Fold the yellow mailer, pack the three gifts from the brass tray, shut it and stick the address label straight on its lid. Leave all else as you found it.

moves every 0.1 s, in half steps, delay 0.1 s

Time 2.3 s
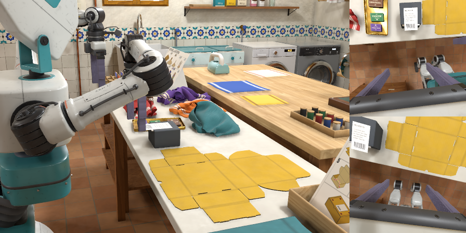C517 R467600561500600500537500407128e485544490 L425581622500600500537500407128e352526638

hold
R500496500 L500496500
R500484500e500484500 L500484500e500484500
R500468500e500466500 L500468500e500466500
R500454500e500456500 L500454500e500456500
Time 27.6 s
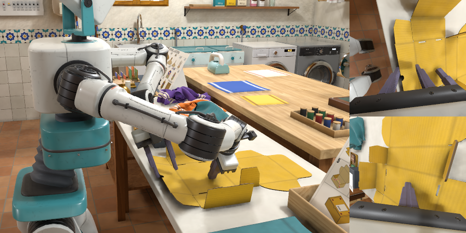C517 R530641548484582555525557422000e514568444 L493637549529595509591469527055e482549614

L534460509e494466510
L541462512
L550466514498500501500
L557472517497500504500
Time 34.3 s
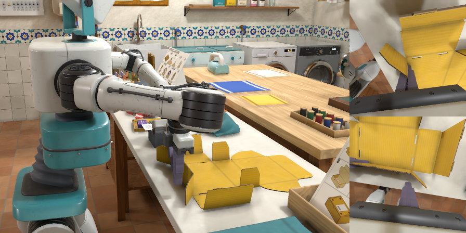C517 R502631513497600509529509405000e512550434 L500641562511592464596500528003e455559648

R547500466
R553500481
R555500493
R554500508
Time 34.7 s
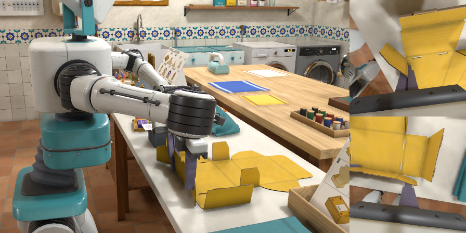C517 R510631506497600509529510405000e507550426 L500641562511592464596500528003e455559649

R552502520
R546502535499500498500
R537500544e529494546
R525500550
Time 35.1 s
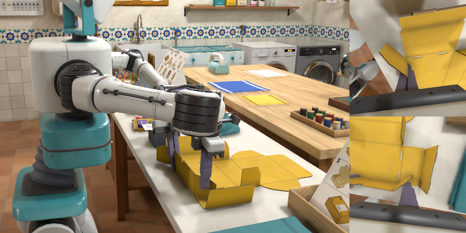C517 R522631510497600509529509405000e511550431 L501641562512592464596500530003e455559648

R515500553
R500500555
R488500550
R480500543
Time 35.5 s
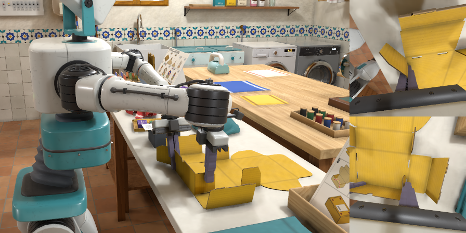C517 R525631521497600508529509405000e516550442 L501641562512592464595500530003e455559649

R474500536
R469502528
R469502519
R474500511
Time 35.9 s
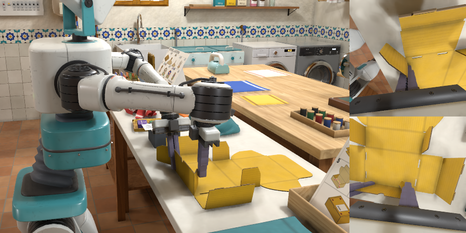C517 R520631529498600508529509405000e519550449 L501641562512593464596499529003e455559648

R479500507
R488500504
R498500501
R517494493
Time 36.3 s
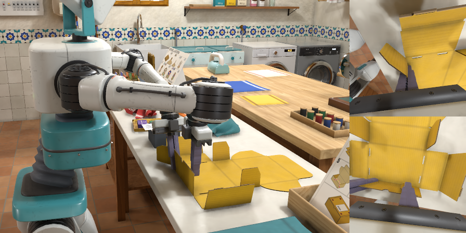C517 R515631530498600509529509405000e519550450 L501641562511593464596499529003e455559648

R534486487
R540478474
R540470465
R533460455
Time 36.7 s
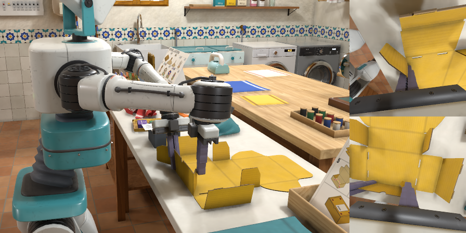C517 R520629528498600509529509405000e518549447 L501641562511593464596499529003e455559648

R526454452e481472456
R515470469
R504490491
R500500500
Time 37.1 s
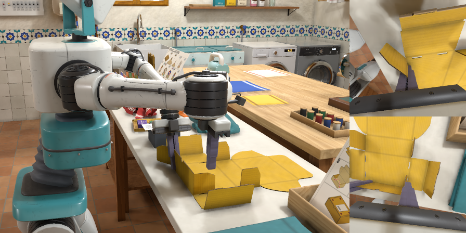C517 R527620519498600509529509405000e515545439 L501641562511593464596499529003e455559648

hold
hold
hold
R511500503498500501534 L499504503501500502531
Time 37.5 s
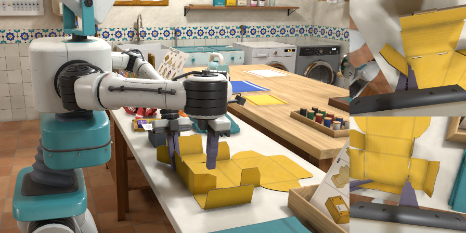C517 R526620518498600509529509405000e515545439 L501641562511593464596499529003e455559648

R520500508 L499500503
R524500510497500499500
R525498509 L500498500
R528498510499500498500
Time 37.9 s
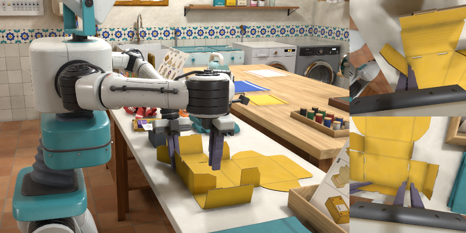C517 R530620520497600507529508405027e516545442 L501641563511593464596500528003e455559649

R531498511499500498500 L501496497503500501500
R532498513497500499500 L497482499513500502500
R532498513497500499500 L494462501524500507500
R531498511 L493440504532500510500
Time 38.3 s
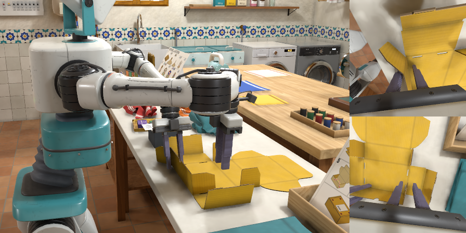C517 R536619522498600506529506404034e518545446 L500639562510594468596500528034e457557647

R532498510499500498500e502500508 L494426506535498511500e556428448
R531498511496500497500e508496528 L495420507535500511500
R531500511e507496526 L499424507532502508500
R532500513497500499500 L508452511519516506500
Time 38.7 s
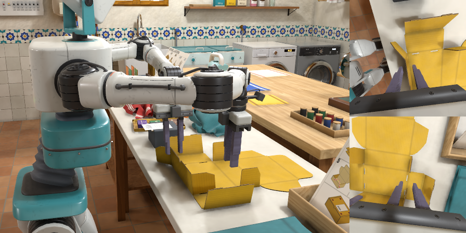C517 R543618525499600504529505404034e519544451 L499624563503600492596500529034e468544637

R532496513 L519482515508530502500
R532498513497500499500 L525498516502536499500
R531498511 L526500515502536499500
R531500511498500496500 L526500515500536500500
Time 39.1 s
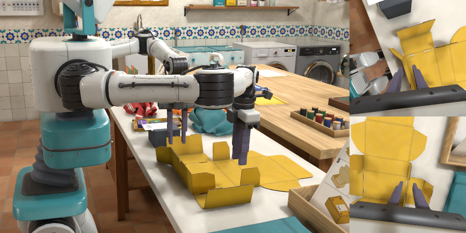C517 R550618527499600502529503404034e520544457 L502618566501600501599499511034e470539633

R531500511498500496500 L526500515500536500500
R529506512497500499500 L527500517502536499500
R526514511 L526498515502536499500
R519522506499500498500 L525498516502536499500
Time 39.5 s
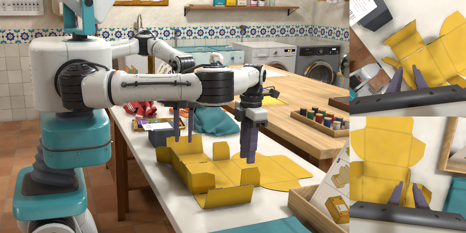C517 R557618530499600501529501404034e521545463 L508617570501600501599499483034e470540634

R513528502 L525498516501536497500
R506530503499500498500 L526500515501534497500
R503530501 L526500515502534499500
R500528500 L527498517502536499500
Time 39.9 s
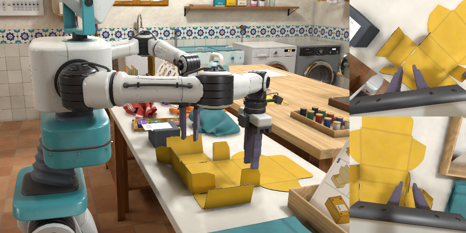C517 R559624531500600500529500404034e522548467 L514617573503600502591498458034e470540634

R500526500 L525498516502536499500
R500524500 L525498516502536499500
R500522500 L526498515502536499500
R500520500 L526498515502536499500
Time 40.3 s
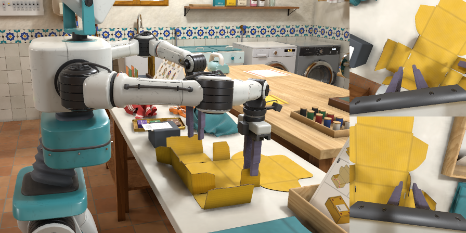C517 R559630531500600500529500404034e522550467 L519617577503600502576499435034e470541634

R500520500 L526498515502536499500
R500518500 L526500515502536499500
R500516500 L526502515500536500500
R500514500 L526506515500536500500
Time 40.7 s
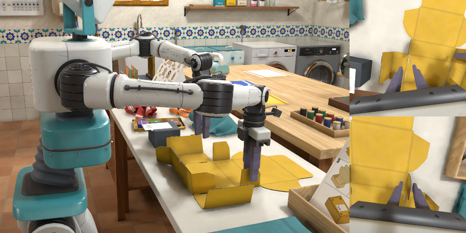C517 R559634531500600500529500404034e522553467 L525616581504600502555500417034e471542633

R500512500 L524514515501534497500
L520538512501528497500
L515558510502520499500
L506564503
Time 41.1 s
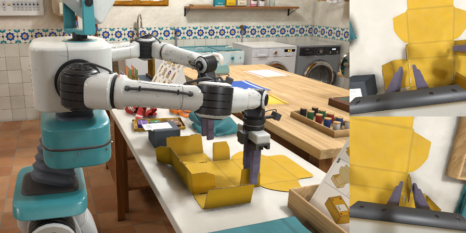C517 R559636531500600500529500404034e522554468 L530620584505600501533499406034e471545633

L501554502
L500530500
hold
hold
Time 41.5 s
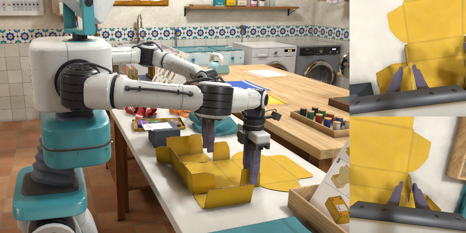C517 R560636531500600500529500404034e522554468 L531632584505600501529500404034e472550632

L500500500
hold
hold
L500498500
L498498501
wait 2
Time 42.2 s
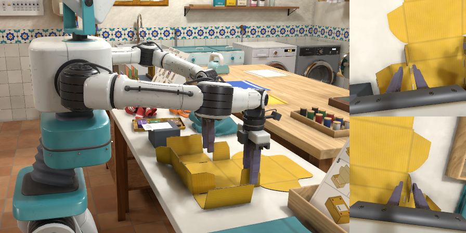C517 R560636531500600500529500404034e522554468 L531631584505600501529500404034e472550632

hold
L503498496500502500500
R502500499500502500466 L504498495
L503500496
hold
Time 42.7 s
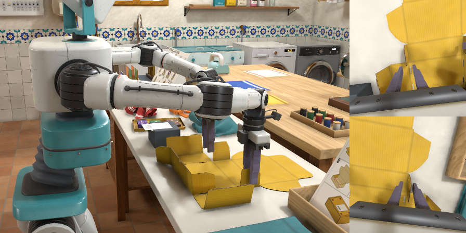C517 R560636531500600500528500404034e522554468 L531631584505600501528500404034e472550632

hold
hold
hold
R500500500501500497500
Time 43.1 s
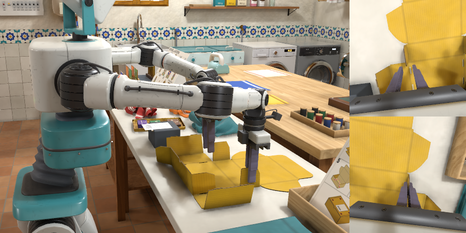C517 R560636531500600500528500404005e522554468 L531631584505600501528500404034e472550632

R497498499503500485500
R495494498507500471500
R491494496511500465500
R491494496512500467500 L502500499
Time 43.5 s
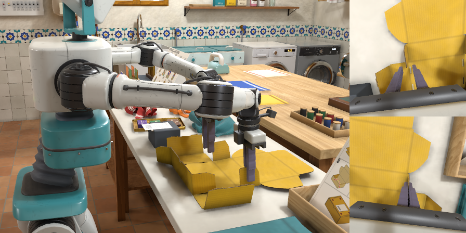C517 R559635531512599502528499404002e521552462 L531631584505600501528500404034e472550632

R489496497510500468500e492490459
R488496495509498466500e492492464 Le501492497
R486496496511498465500e491500466 Le502488499
R486498496511500465500
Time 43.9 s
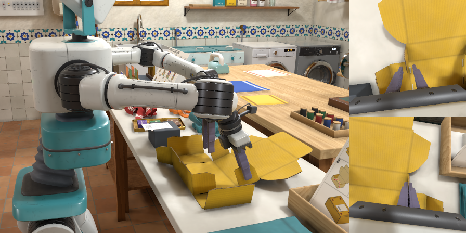C517 R557633530537592510528500404002e519550452 L531631584505600501528500404034e472550631

R486498496511500465500
R486500494509500466500
R486502494509500466500 L501500497
R486502496508500468500
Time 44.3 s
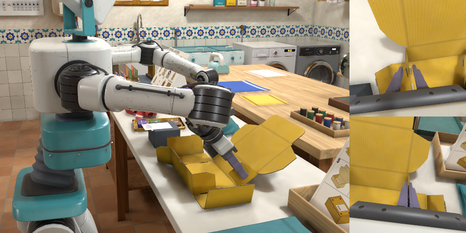C517 R554632529560578518528500404002e518553447 L531631583505600501528500404034e472549631

R490502498506500481500 L501500497
hold
hold
L500500500500500500466
